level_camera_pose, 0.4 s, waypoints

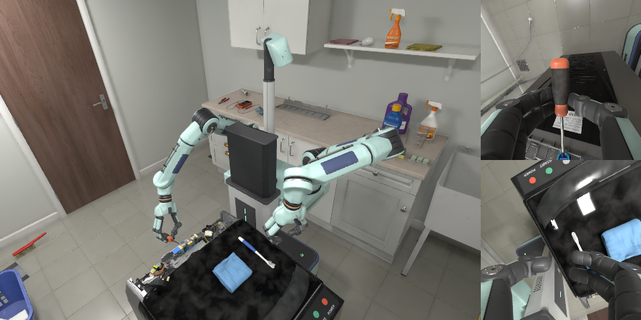R 114 778 681, -11 99 11, -95 -8 -29, 31, tips 0 -28 159, 15 26 160, -15 25 160. L -413 1003 906, 0 88 -48, 72 33 61, 20, tips 0 22 176, 15 -21 178, -15 -20 178. Camera 1869, -3 54 84, 100 6 0
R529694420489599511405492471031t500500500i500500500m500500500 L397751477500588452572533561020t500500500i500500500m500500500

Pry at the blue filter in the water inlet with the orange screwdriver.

R529694420489599511405492471030 L396750477500588452572533561005t500481492i500517494m500513496
